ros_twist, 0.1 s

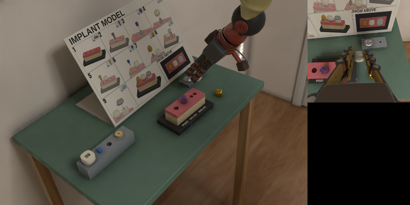R 727 -98 98, 59 -2 -81, -3 -100 0, 29. Camera 170 646 747, 55 -54 -64, -74 -66 -9

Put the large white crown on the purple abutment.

twist: {linear: {x: -0.063, y: 0.213, z: 0.086}, angular: {x: 0.01, y: 0.06, z: -0.02}}
gripper: {position: 0.026}
